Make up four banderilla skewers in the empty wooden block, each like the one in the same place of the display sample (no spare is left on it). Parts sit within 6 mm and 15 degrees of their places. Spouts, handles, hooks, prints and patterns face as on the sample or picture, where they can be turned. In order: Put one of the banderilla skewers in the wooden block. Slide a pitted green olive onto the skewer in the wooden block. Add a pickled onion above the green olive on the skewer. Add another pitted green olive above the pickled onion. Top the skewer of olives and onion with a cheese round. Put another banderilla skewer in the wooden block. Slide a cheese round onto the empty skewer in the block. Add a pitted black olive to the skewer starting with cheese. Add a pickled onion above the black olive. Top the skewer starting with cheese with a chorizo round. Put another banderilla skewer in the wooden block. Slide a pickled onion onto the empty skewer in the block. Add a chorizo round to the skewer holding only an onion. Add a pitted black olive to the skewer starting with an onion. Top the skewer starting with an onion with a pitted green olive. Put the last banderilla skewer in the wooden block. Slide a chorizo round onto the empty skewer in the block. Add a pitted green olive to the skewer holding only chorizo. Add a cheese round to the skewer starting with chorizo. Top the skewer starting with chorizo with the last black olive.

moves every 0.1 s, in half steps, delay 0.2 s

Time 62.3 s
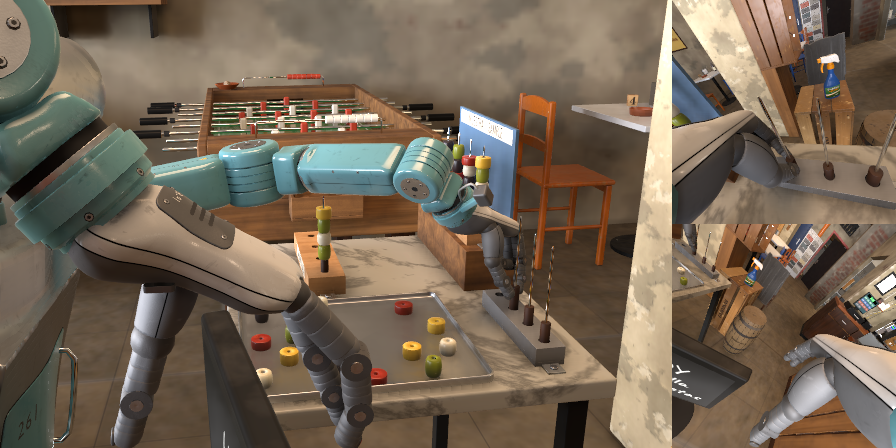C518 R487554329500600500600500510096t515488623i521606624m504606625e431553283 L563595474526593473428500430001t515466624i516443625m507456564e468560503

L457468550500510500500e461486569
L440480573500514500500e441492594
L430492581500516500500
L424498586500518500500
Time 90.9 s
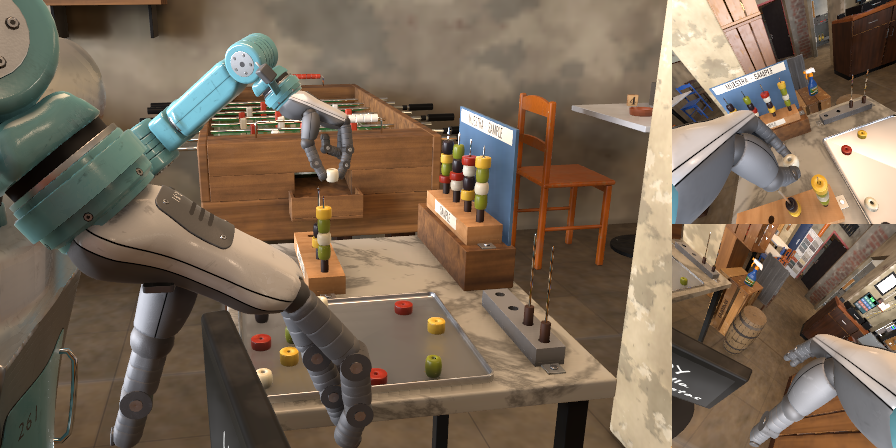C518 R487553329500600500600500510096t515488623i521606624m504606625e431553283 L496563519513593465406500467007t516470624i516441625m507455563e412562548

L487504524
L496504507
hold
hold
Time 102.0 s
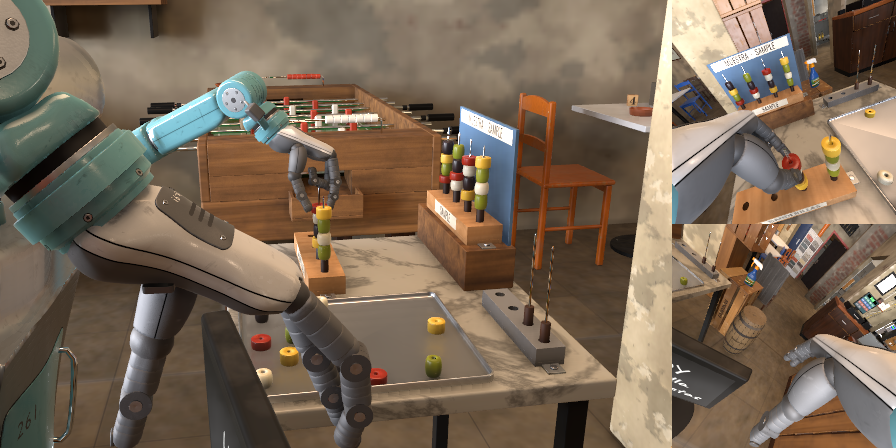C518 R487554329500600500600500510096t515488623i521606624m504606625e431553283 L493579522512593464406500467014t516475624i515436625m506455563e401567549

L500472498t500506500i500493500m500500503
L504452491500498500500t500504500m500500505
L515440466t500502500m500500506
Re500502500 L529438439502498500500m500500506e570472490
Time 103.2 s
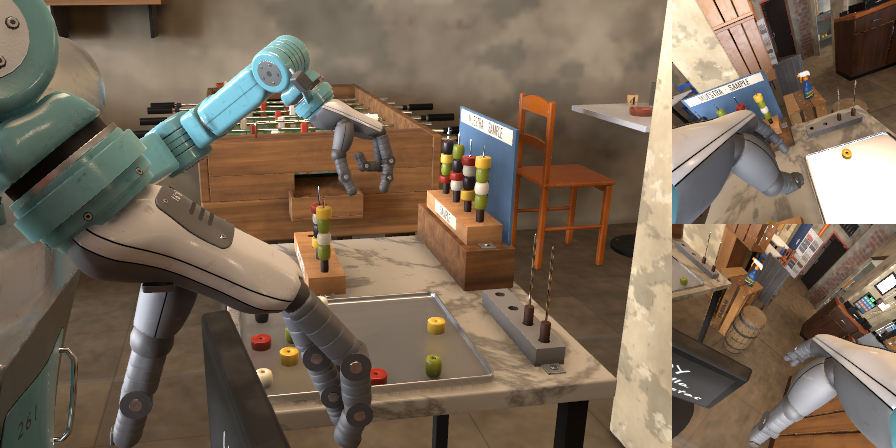C518 R487554329500600500600500510096t515488623i521606624m504606625e431553283 L517566494513593465407500464022t515479624i515428626m507456573e438557538

L601536458e569500445
L601536458498496498500e568500439
L599536458e565506434
L595544455500496498500e565508426
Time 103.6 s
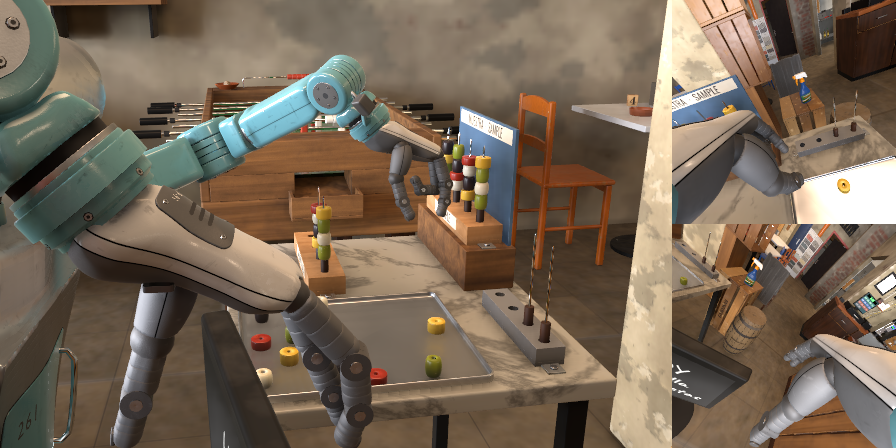C518 R487554329500600500600500510096t515488623i521606624m504606625e431553283 L541574483514593465408499461022t515479624i515428626m507457574e453557526

L586554451
L574560448500498498500
L555562452500498498500
L537556461
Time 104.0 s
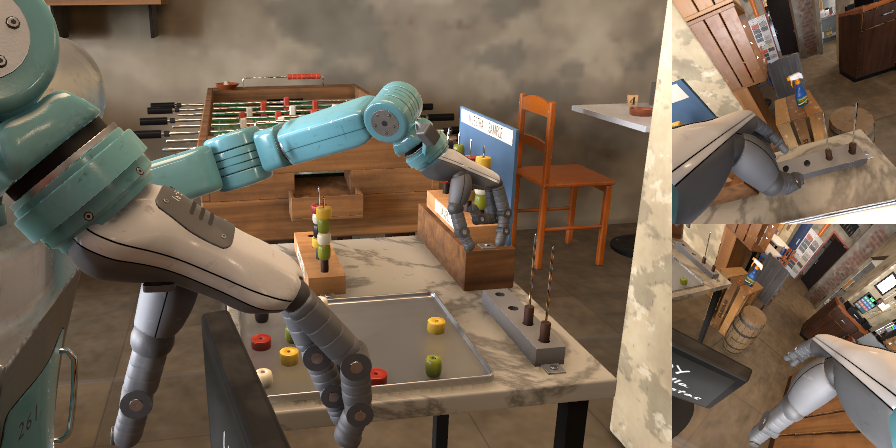C518 R487553329500600500600500510096t515488623i521606624m504606625e431553283 L556583474514593466408499460022t515479624i515428626m507457574e465560510

L520536476
L508516491
L502504498
hold
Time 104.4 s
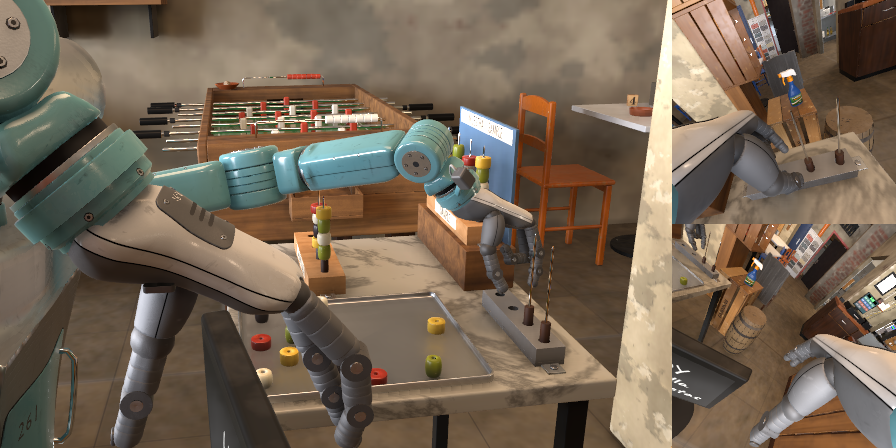C518 R487554329500600500600500510096t515488623i521606624m504606625e431553283 L563592467515593466409500459022t515479624i515428626m507457574e468564504

hold
L506508489t500495500i500505500
L511518478
L512524474i500505500
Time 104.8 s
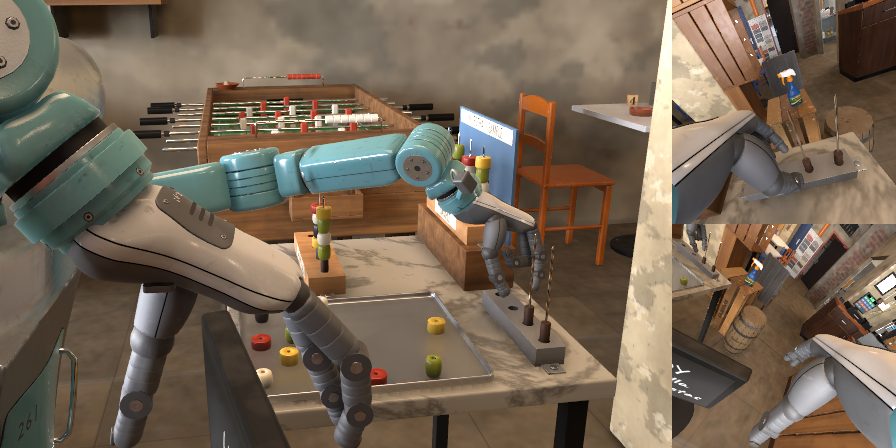C518 R487553329500600500600500510096t515488623i521606624m504606625e431553283 L564593466515593466409500459020t515478624i515429626m507457574e469564503

L510526480t499500500i500502500
L506522489500498500500t500495499i501507498m500500499
L501518494t500499500i500501500m500500501
L500508500t500498500i500503500m500500501
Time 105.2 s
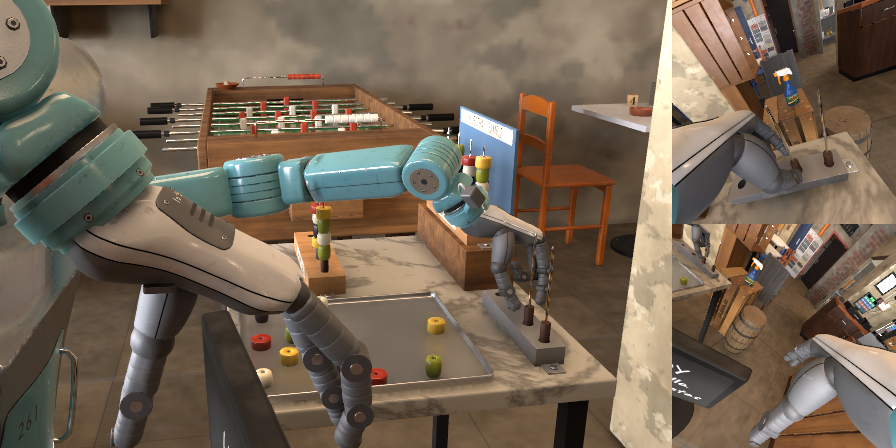C518 R487554329500600500600500510096t515488623i521606624m504606625e431553283 L566598462515593466409500459013t515474624i516435625m507457574e470566499

Lt501492498i501508498m500500498
Lt500499500i500501500m500499500
Li499496501
Lt499504501
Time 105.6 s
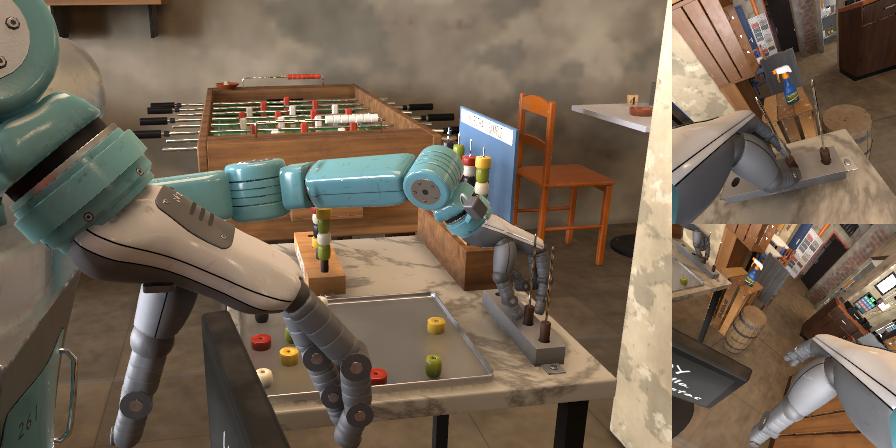C518 R487553329500600500600500510096t515488623i521606624m504606625e431553283 L566599462516593466409500459005t516469623i516440624m507457573e470567499

hold
Lt500496501i501505500
hold
Lt500495500i500506500
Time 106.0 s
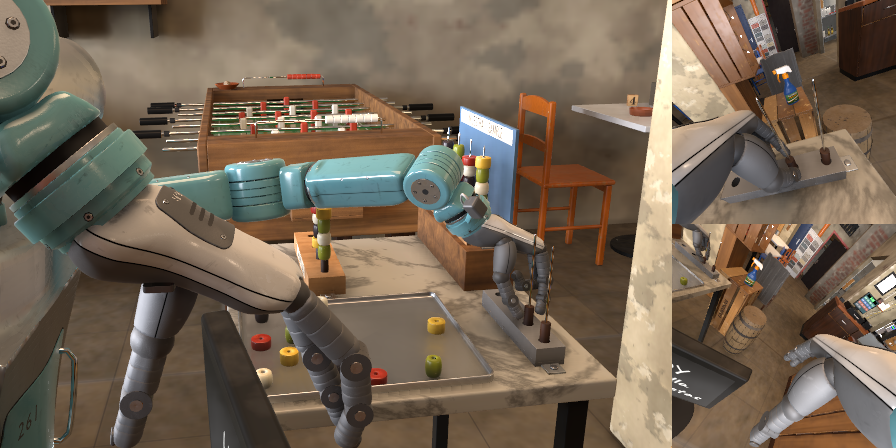C518 R487554329500600500600500510096t515488623i521606624m504606625e431553283 L566599462516593466409500459011t515472624i515435626m507456574e470567499

Lt500494500i500506500
Lt499495500i500506500
Lt500498499i501503499
Lt500494497i501506497m500501499
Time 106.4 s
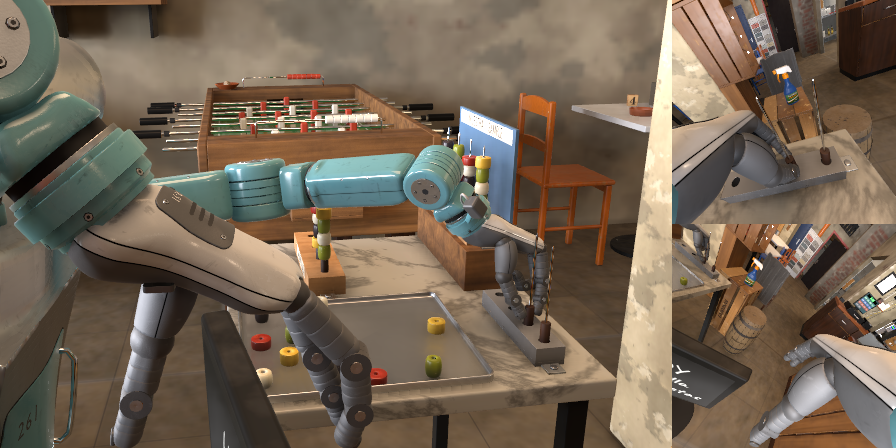C518 R487554329500600500600500510096t515488623i521606624m504606625e431553283 L566599462516593466409500459003t515466625i516441626m507456574e470567499

Lt501490496i502510496m500500497
Lt501489496
Lm500500497
Lt501490497i501510496m500500497
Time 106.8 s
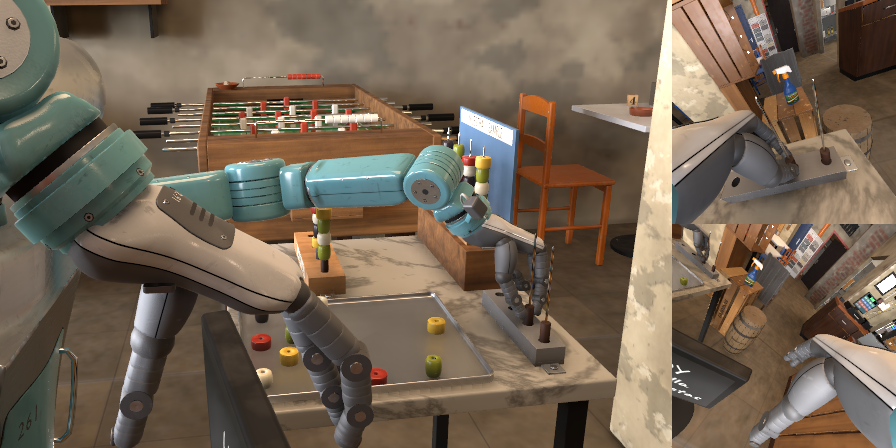C518 R487554329500600500600500510096t515488623i521606624m504606625e431553283 L566599462516593466409500459001t515466624i516443625m507456572e470567499

Lm500500497
Lm500500497
L500498500
L500484500m500500497
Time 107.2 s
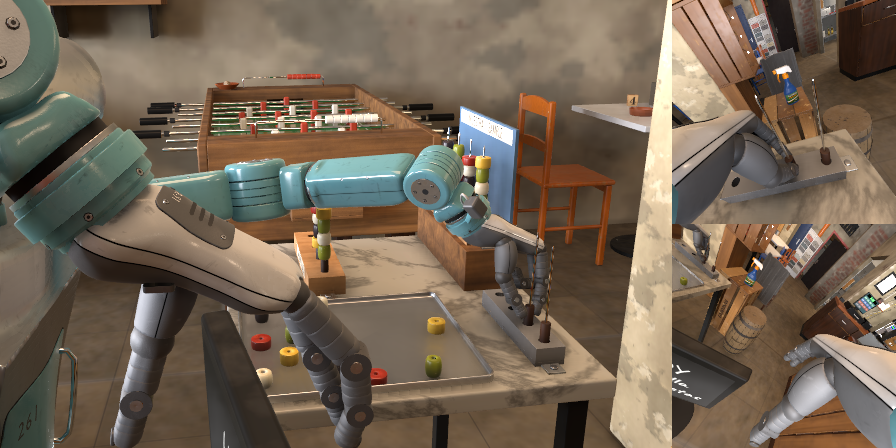C518 R487554329500600500600500510096t515488623i521606624m504606625e431553283 L566599462516593466409500459001t515465624i516443625m507456569e470567499

L500466500
L500454500m500500497
L495452503
L480458524500504500500m500499498e486476530
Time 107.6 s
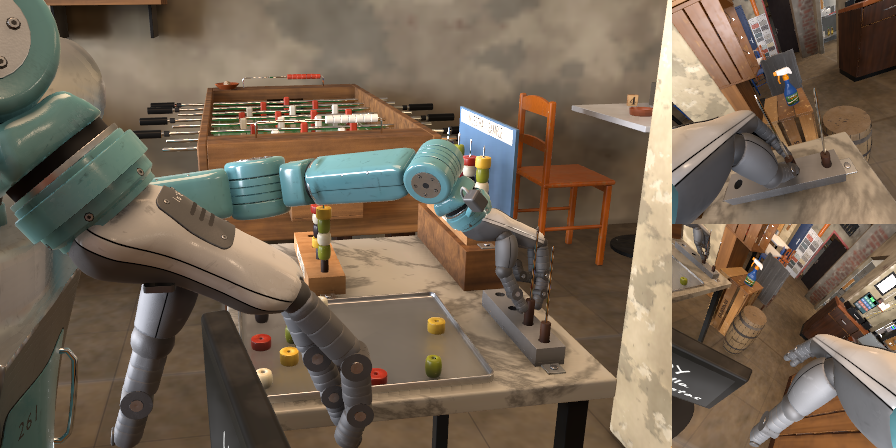C518 R487554329500600500600500510096t515488623i521606624m504606625e431553283 L566594462516593466409500459001t515465624i516443625m507456565e470564498

L463466551500508500500
L445480574500510500500
L437492585500510502500
L434500590500510502500
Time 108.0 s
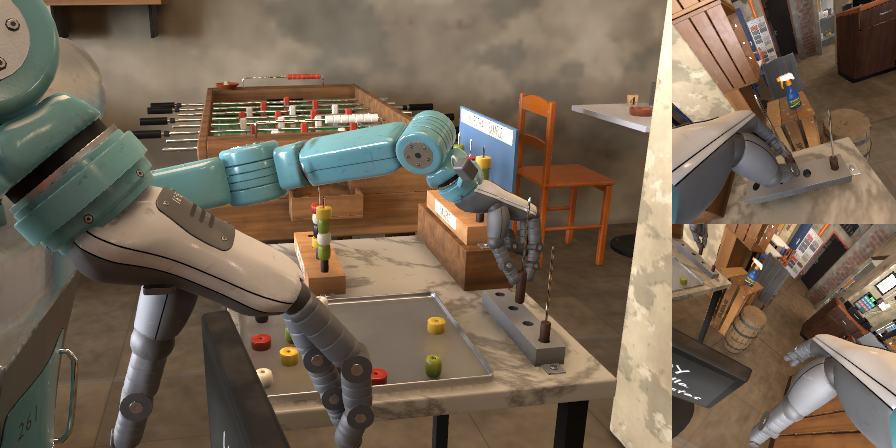C518 R487554329500600500600500510096t515488623i521606624m504606625e431553283 L561586469515593466408501462002t515465624i516443625m507455563e465561509

L432500590500510500500
L432502588500512500500e430508577
L432502588500512502500
L434500588500510502500
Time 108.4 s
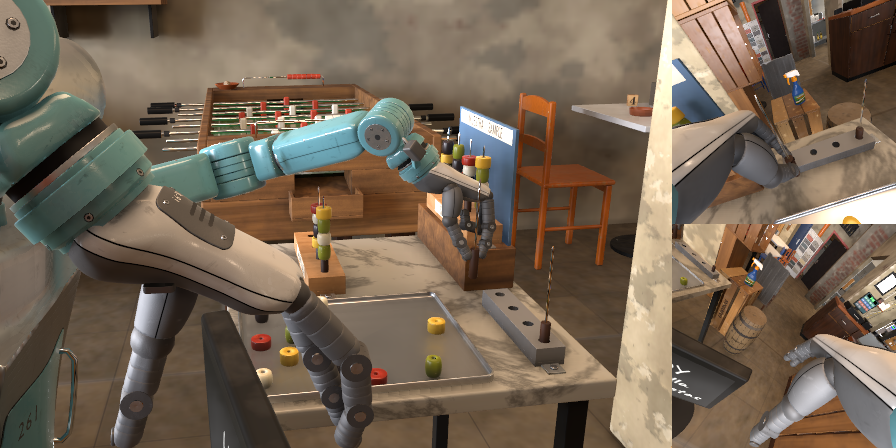C518 R487553329500600500600500510096t515488623i521606624m504606625e431553283 L545586489512593465405501470002t515465624i516443625m507455563e452564528

L434502590500510502500
L434502590500512502500
L432500588500512500500
L431500585500510500500
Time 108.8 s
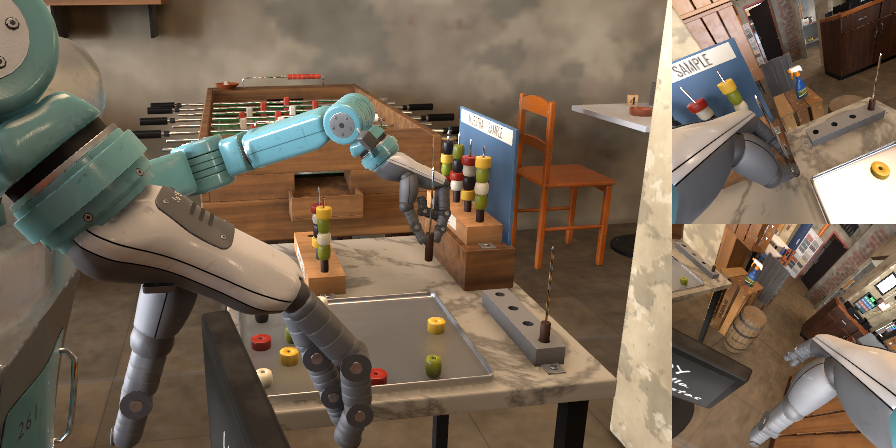C518 R487554329500600500600500510096t515488623i521606624m504606625e431553283 L531586508509593464403500477002t515465624i516443625m507455563e437567539

L427502585500510502500
L422500578500510502500
L416502570500510502500
L407502560500512500500
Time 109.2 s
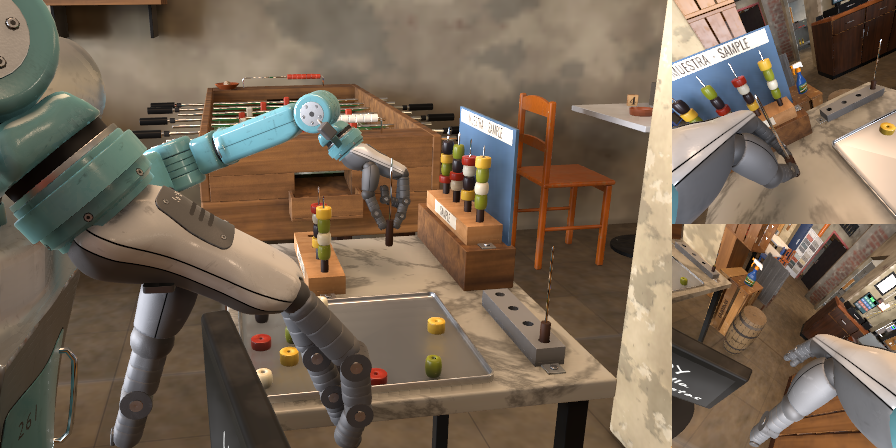C518 R487554329500600500600500510096t515488623i521606624m504606625e431553283 L518586524506593463401500483002t515465624i516443625m507455563e422568546

L406504549500510500500
L416508537500508500500
L435516527500506502500
L464514517
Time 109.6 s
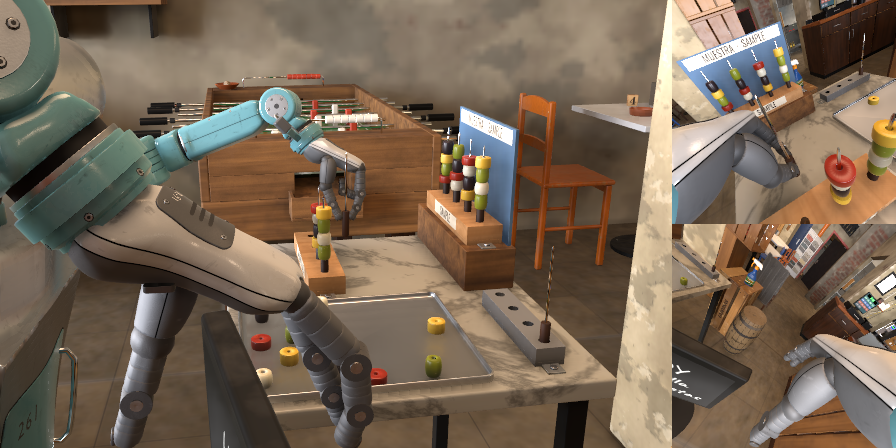C518 R487553329500600500600500510096t515488623i521606624m504606625e431553283 L499587536504593463400501490002t515465624i516443625m507455563e404568549

L486510507
hold
hold
hold
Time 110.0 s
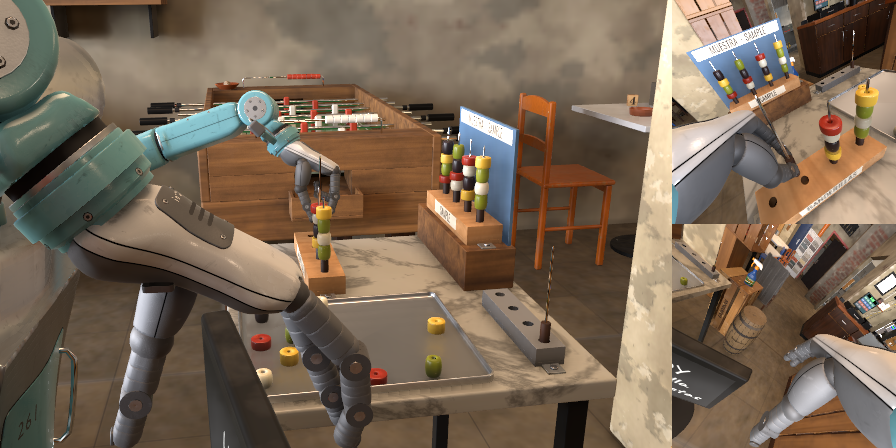C518 R487554329500600500600500510096t515488623i521606624m504606625e431553283 L493590539503593463400500493002t515465624i516443625m507455563e399568550

L493506492
L486512487500500498500
L486516489
L493518494
L500522498
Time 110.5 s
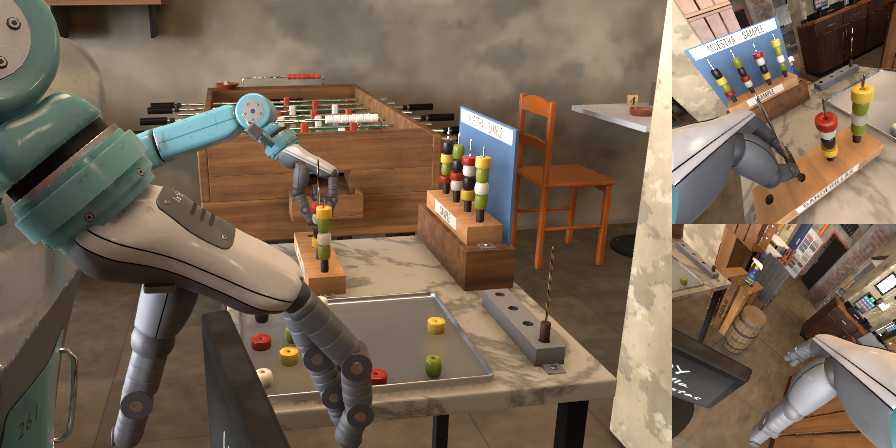C518 R487554329500600500600500510096t515488623i521606624m504606625e431553283 L491591537504593463400501493002t515465624i516443625m507455563e396568549

L500526500
L500528500
L500528500
L500518500
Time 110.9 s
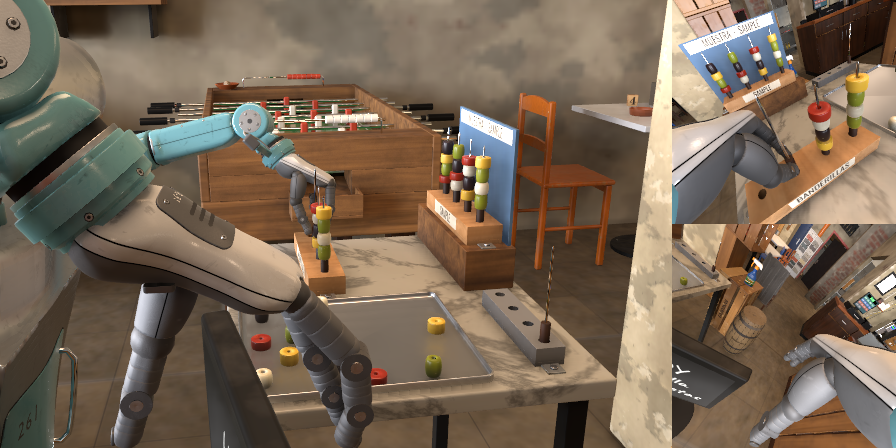C518 R487554329500600500600500510096t515488623i521606624m504606625e431553283 L490596537503593463400501493002t515465624i516443625m507455563e394568549

Lt502490497
hold
hold
L500500500t501493498i501507498
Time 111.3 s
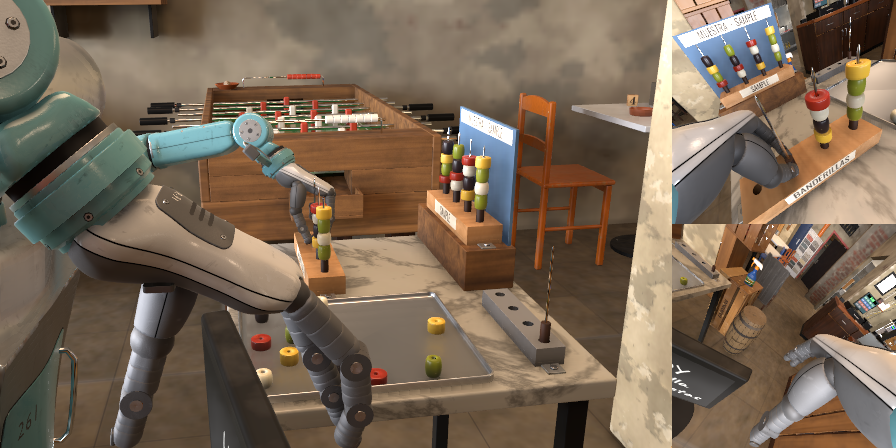C518 R487553329500600500600500510096t515488623i521606624m504606625e431553283 L490599537504593463400501493002t516465624i516443625m507455563e394568549

L500498500t500497499i500502499
Lt500501500i500499500
L502498500t500501500i500499500
L502496500t500502500i500499500
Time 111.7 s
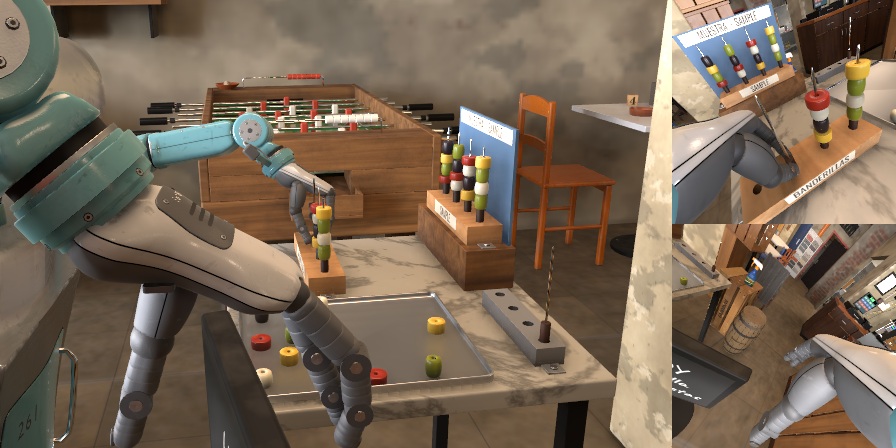C518 R487554329500600500600500510096t515488623i521606624m504606625e431553283 L490599537503593463400501493003t516466624i516442625m507455563e394568549

L500490500t500502500i500498500
L500472500500502500500t500506500i499494500m500500502
L500452500500506500500t500511500i499488500m500499504
L500426500500514500500t500512500i500487500m500501505
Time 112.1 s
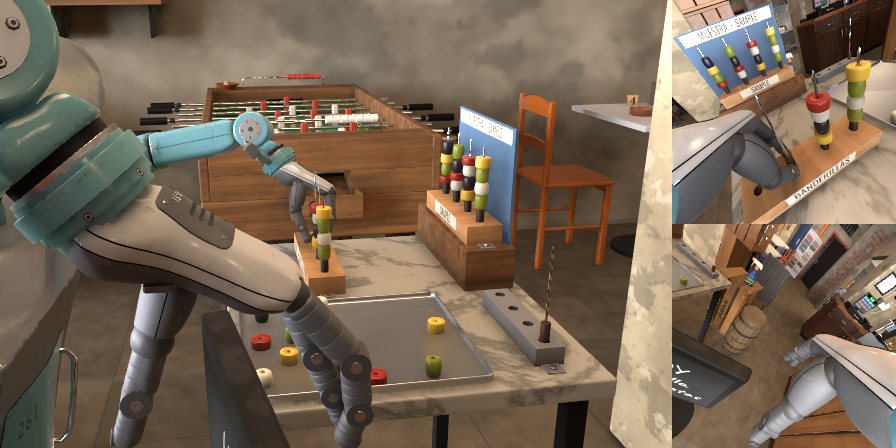C518 R487554329500600500600500510096t515488623i521606624m504606625e431553283 L490597537503593463400501493006t515469624i516440625m507455563e395568549

L501406496500522500500m499502507
L501396486500526500500i500495500m499502506
L500398469500528500500m500501505e566482496
L498412444500528500500e559476494
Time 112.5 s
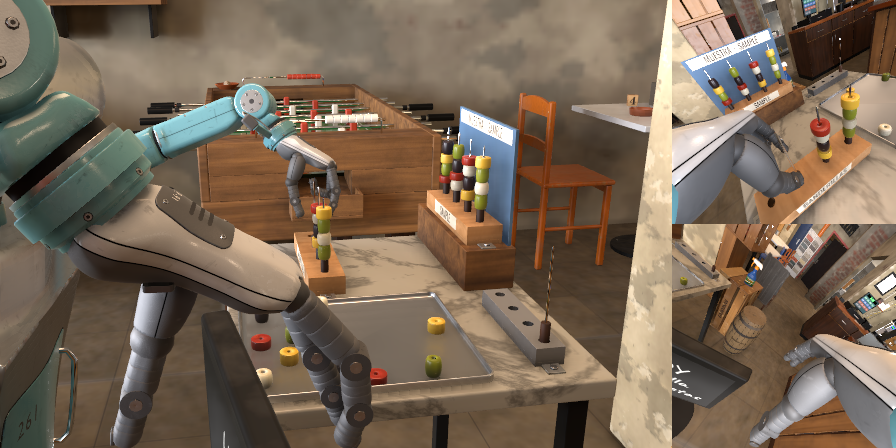C518 R487553329500600500600500510096t515488623i521606624m504606625e431553283 L490581536499593463400501504024t515481624i515426625m506456570e404568549

L494430421500528500500e546476493
L494458405500526502500
L494478394500526502500
L493498390500526500500
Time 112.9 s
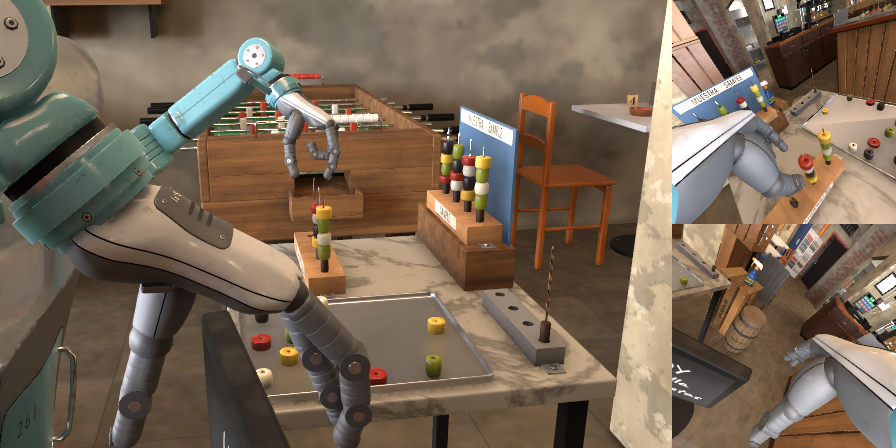C518 R487554329500600500600500510096t515488623i521606624m504606625e431553283 L489564523492593464403501524026t515481624i515425625m507457574e414563548

L492514392500528500500
L494530394498528502500
L493540396498528502500
L493544398498526500500
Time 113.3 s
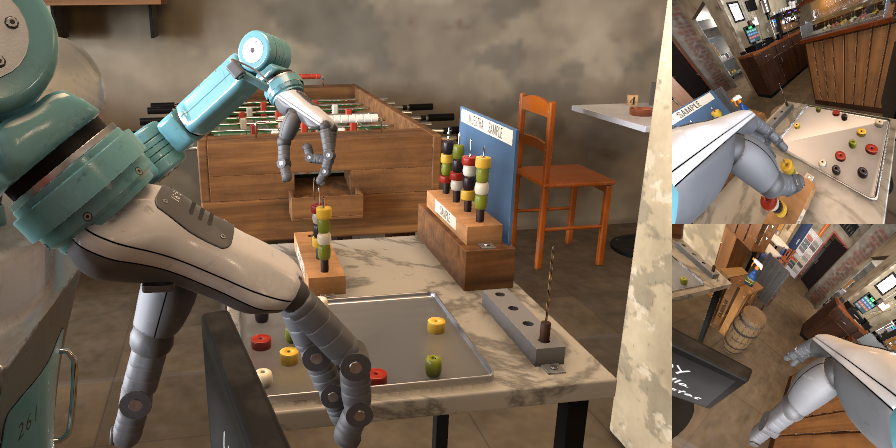C518 R487553329500600500600500510096t515488623i521606624m504606625e431553283 L487564501485593467409500542026t515481624i515425625m507457574e420564546

L493546398500526500500e528506492
L495546399500526500500
L495546399498528500500
L495546399498528500500
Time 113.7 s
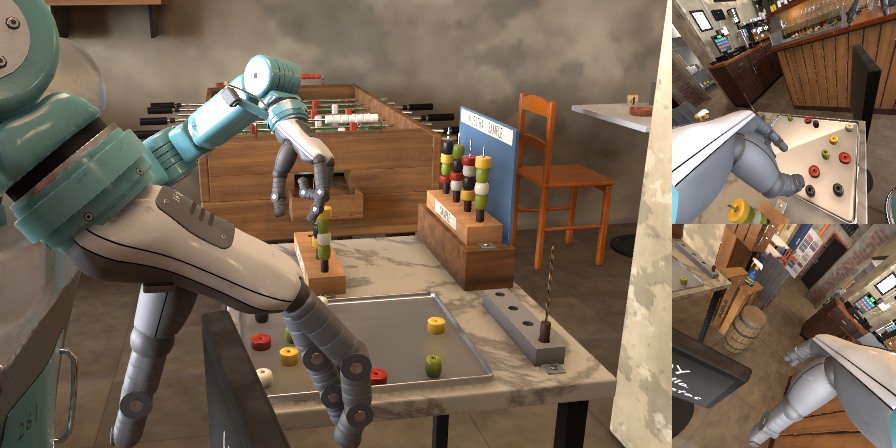C518 R487553329500600500600500510096t515488623i521606624m504606625e431553283 L485575477477593471421500561026t515481624i515425625m507457574e427565544

L493546398500526500500
L493546398500526500500
L493548398500528500500e566512459
L493548400498528500500e565512454
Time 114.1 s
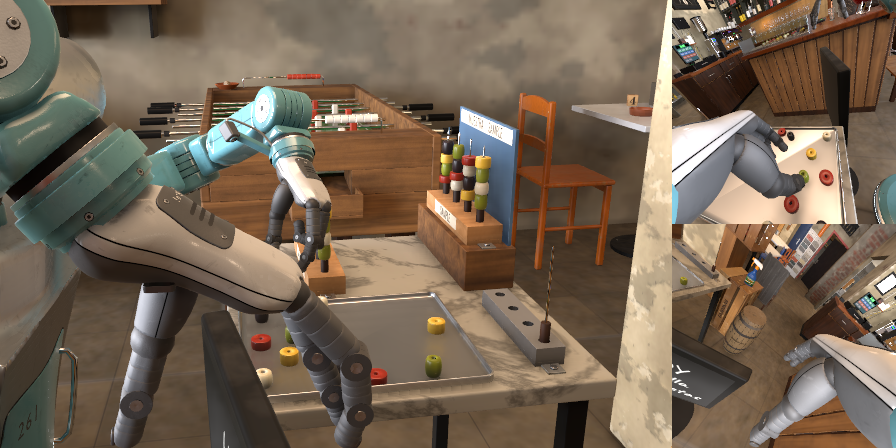C518 R487554329500600500600500510096t515488623i521606624m504606625e431553283 L483584456472593476434500575026t515481624i515425625m507457574e440568538

L492548404498526500500
L495548419500518500500
L496542440500512500500
L497528467
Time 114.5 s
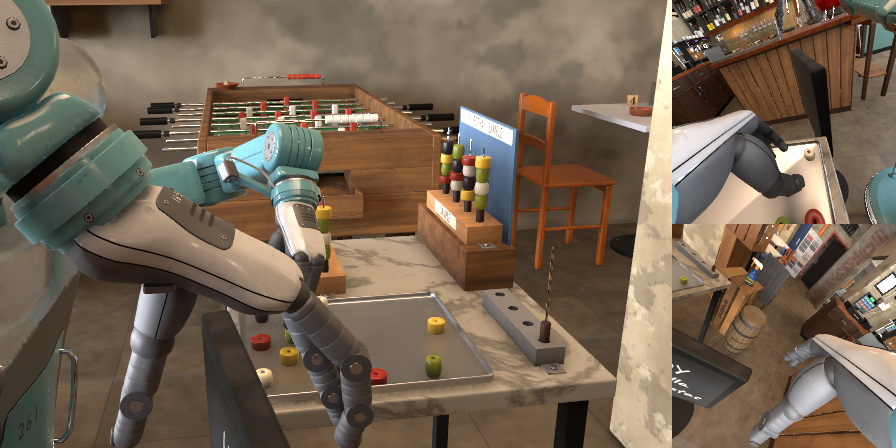C518 R487554329500600500600500510096t515488623i521606624m504606625e431553283 L481595437468593481449500586026t515481624i515425625m507457574e452572528

L499514487
L500504498
hold
hold
